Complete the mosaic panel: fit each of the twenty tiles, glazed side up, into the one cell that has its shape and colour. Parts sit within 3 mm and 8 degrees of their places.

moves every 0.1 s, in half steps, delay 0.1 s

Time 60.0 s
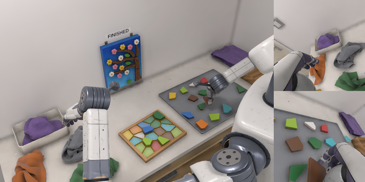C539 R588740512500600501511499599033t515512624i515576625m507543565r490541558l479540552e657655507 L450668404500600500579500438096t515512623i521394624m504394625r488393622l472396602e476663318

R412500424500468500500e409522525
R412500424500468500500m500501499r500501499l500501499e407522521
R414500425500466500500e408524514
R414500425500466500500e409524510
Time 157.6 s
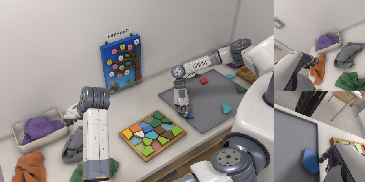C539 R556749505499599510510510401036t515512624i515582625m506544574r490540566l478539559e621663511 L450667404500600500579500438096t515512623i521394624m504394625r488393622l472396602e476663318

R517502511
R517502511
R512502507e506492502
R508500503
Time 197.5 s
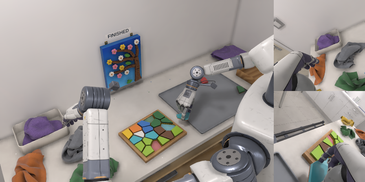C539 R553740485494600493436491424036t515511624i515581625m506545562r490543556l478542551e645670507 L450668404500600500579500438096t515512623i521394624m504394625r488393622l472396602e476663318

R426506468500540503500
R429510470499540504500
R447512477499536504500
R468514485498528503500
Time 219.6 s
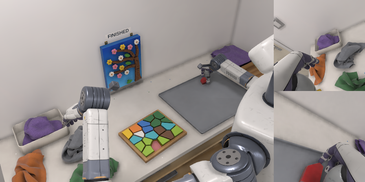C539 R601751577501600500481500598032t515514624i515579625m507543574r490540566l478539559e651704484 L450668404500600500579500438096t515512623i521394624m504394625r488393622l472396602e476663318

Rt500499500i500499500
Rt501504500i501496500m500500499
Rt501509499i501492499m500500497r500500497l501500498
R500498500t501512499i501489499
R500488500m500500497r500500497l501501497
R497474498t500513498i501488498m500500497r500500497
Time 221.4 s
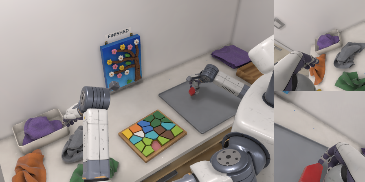C539 R572740533499600506472494596031t515515624i515577625m507545563r490542556l478542551e650715469 L450668404500600500579500438096t515512623i521394624m504394625r488393622l472396602e476663318

R437500405502494501500
R439500406e465524473
R439500406502496501500
R437500405502494501500
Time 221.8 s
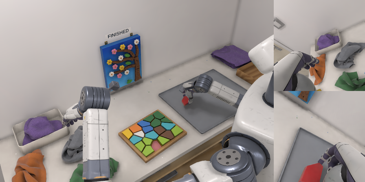C539 R559739514498600507469493595031t515515624i515577625m507545562r490543556l478542550e643721463 L450667404500600500579500438096t515512623i521394624m504394625r488393622l472396602e476663318

R437502405502494501500
R437500405502494501500
R439500406503496500500e446518468
R437500405502496501500
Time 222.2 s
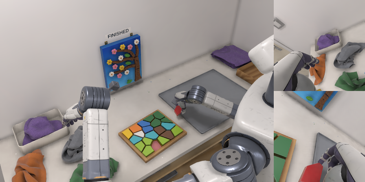C539 R546740495497600509466491594031t515515624i515577625m507545562r490543556l478542550e633725456 L450668404500600500579500438096t515512623i521394624m504394625r488393622l472396602e476663318

R437500405502494501500
R439500406502494501500
R439500406500494500500
R437500405502496501500e440506460
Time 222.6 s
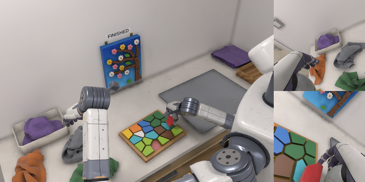C539 R534740476496599510462489592031t515515624i515577625m507545562r490543556l478542550e622728447 L450668404500600500579500438096t515512623i521394624m504394625r488393622l472396602e476663318

R437500405502496501500e441502462
R439502406502494501500
R444506416502494501500
R453510427502494501500
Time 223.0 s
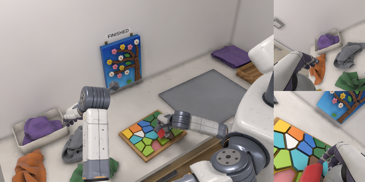C539 R521740457495599511459488591031t515515624i515577625m507545562r490543556l478542550e610728439 L450668404500600500579500438096t515512623i521394624m504394625r488393622l472396602e476663318

R467512449502494501500
R481514470502496501500
R493512487502498501500
hold
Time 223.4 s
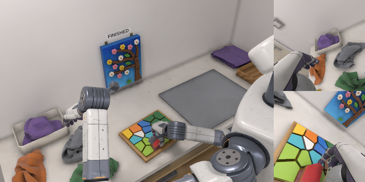C539 R516743449494599513457486589031t515515624i515577625m507545562r490543556l478542550e607728435 L450668404500600500579500438096t515512623i521394624m504394625r488393622l472396602e476663318

hold
hold
hold
R499512504
R499522507
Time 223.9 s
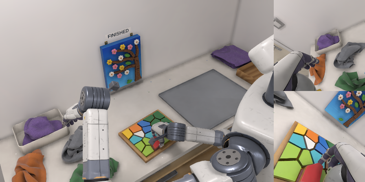C539 R516743450494599513457486589031t515515624i515577625m507545562r490543556l478542550e608728435 L450668404500600500579500438096t515512623i521394624m504394625r488393622l472396602e476663318

R501524506
R502516501
R501508498
R501504496t500509499i501491499
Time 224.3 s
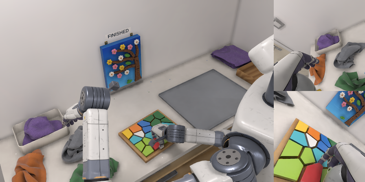C539 R516747450494599512457486589031t515515624i515577625m507545562r490543556l478542550e609728435 L450668404500600500579500438096t515512623i521394624m504394625r488393622l472396602e476663318

Rt500503500i500497500
Rt500499500i500501500
Rt500497500i500503500
Rt500495500i500505500
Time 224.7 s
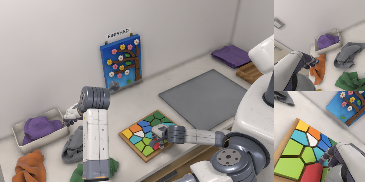C539 R516747450494599512457486589033t515514624i514579625m507545562r490543556l478542550e609728434 L450668404500600500579500438096t515512623i521394624m504394625r488393622l472396602e476663318

hold
Rt500496500
Rt500496500
R500498500
R500488500e494498508
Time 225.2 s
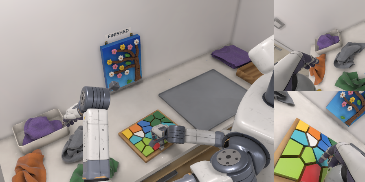C539 R517747450494599512457486589040t514509624i514583625m507545562r490543556l478542550e609728434 L450668404500600500579500438096t515512623i521394624m504394625r488393622l472396602e476663318

R502476504500498500500t501500500m500499505r500499502l500499501
R507470521498492499500t500502500m500499506r500498506l501498505
R513468538498482499500t500502500m500500506r500498504l500498504
R518476555498472499500m500500506r500497504l501499506
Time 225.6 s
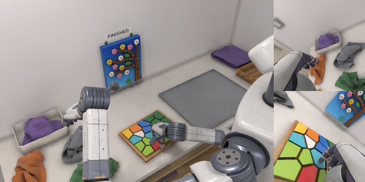C539 R517743452494599512454487588040t515509624i514583625m507544567r490541559l478540553e610728439 L450668404500600500579500438096t515512623i521394624m504394625r488393622l472396602e476663318

R520486562498464499500m500499505r500499505e546492584
R522494566497460498500m500499504l501499504e553484595
R522496566497460498500r500501503l500500502e556480587
R522498566497462498500m500500501r500500502l500500501e556476577
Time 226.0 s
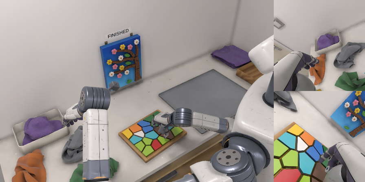C539 R522740464493599509433489573038t515510624i514583625m507543573r490540565l479539559e620725456 L450667404500600500579500438096t515512623i521394624m504394625r488393622l472396602e476663318

R524500564498462499500r500500501
R524500564498460499500
R522500563497460498500
R521500564497460498500
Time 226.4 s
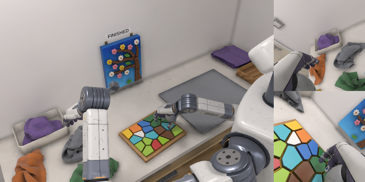C539 R526740477493600506415491553038t515510624i514583625m507544574r490540566l479539559e631719470 L450668404500600500579500438096t515512623i521394624m504394625r488393622l472396602e476663318

R522500566497460498500
R522500566497462498500
R522500563497462498500
R522496563500462497500
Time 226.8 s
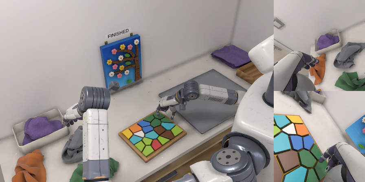C539 R530740490494600502404493528038t515510624i514583625m507544574r490540566l479539559e639708483 L450668404500600500579500438096t515512623i521394624m504394625r488393622l472396602e476663318

R522492563500460497500
R520482562500460497500
R517472556498460499500
R516460548498462499500
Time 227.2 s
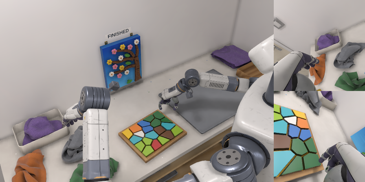C539 R535737503496600501400496500038t515510624i514583625m507544574r490540566l479539559e641698493 L450668404500600500579500438096t515512623i521394624m504394625r488393622l472396602e476663318

R513452538500462497500
R509444530501460496500
R507440523501460496500
R505434517500460497500
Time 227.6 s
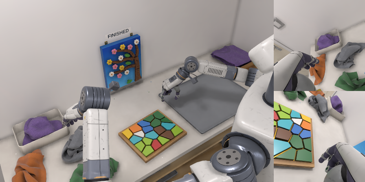C539 R537727510497600500404497473038t515510624i514583625m507544574r490540566l479539559e638691499 L450667404500600500579500438096t515512623i521394624m504394625r488393622l472396602e476663318

R503436510500462497500
R502448504500468497500
R502464501502474497500
R500480500501484498500
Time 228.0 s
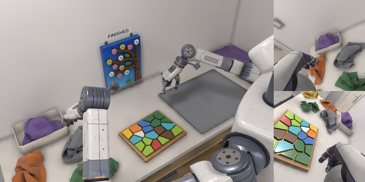C539 R538716512499600500413499451038t515510624i514583625m507544574r490540566l479539559e632686502 L450668404500600500579500438096t515512623i521394624m504394625r488393622l472396602e476663318

hold
hold
hold
hold
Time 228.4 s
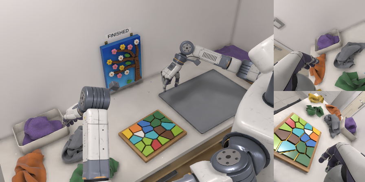C539 R538714512500600500416500446038t515510624i514583625m507544574r490540566l479539559e631686503 L450668404500600500579500438096t515512623i521394624m504394625r488393622l472396602e476663318

hold
hold
hold
hold
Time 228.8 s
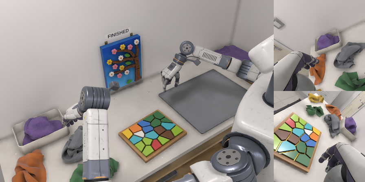C539 R538714512500600500416500446038t515510624i514583625m507544574r490540566l479539559e631686503 L450668404500600500579500438096t515512623i521394624m504394625r488393622l472396602e476663318

hold
hold
hold
hold
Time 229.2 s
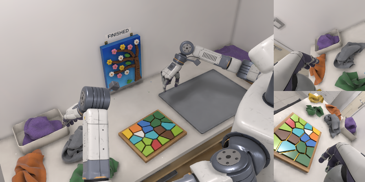C539 R538714512500600500416500446038t515510624i514583625m507544574r490540566l479539559e631686503 L450668404500600500579500438096t515512623i521394624m504394625r488393622l472396602e476663318

done
